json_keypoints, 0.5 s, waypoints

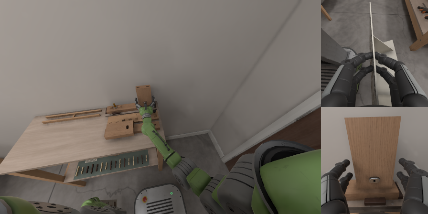R 701 3 976, 100 -1 1, -1 -100 0, 115, tips 18 -65 147, 18 65 147, -18 65 146, -18 -65 147. L -27 371 555, -71 -3 -71, -4 100 -1, 0, tips 19 3 145, 18 -9 145, -18 -9 145, -18 4 145. Base. Camera 110 -12 1557, 65 -12 -75, -17 -98 0
{"right": {"points": [581.0, 4.2, 975.1, 701.4, 70.7, 975.7, 700.5, -63.8, 976.2], "thumb": [18.5, -65.3, 146.7], "index": [18.4, 65.2, 146.9], "middle": [-18.4, 65.0, 146.5], "ring": [-18.4, -65.0, 146.7]}, "left": {"points": [58.1, 374.8, 639.6, -27.0, 380.7, 554.6, -26.2, 360.7, 554.8], "thumb": [19.1, 3.0, 145.3], "index": [18.4, -9.1, 144.8], "middle": [-18.4, -8.6, 144.9], "ring": [-18.4, 3.8, 144.8]}, "base": [0.0, 0.0, 0.000]}

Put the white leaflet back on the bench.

{"right": {"points": [541.9, -8.8, 998.1, 666.4, 45.6, 1018.7, 656.3, -71.8, 955.2], "thumb": [17.9, -64.8, 146.8], "index": [18.4, 65.5, 146.9], "middle": [-18.4, 65.4, 146.4], "ring": [-18.4, -65.8, 146.6]}, "left": {"points": [72.7, 465.0, 748.3, -12.9, 459.9, 663.6, -9.5, 439.2, 664.1], "thumb": [19.4, -22.9, 127.4], "index": [17.4, 26.9, 119.8], "middle": [-19.4, 28.4, 119.0], "ring": [-19.4, -27.1, 123.0]}, "base": [0.0, -0.5, 0.000]}
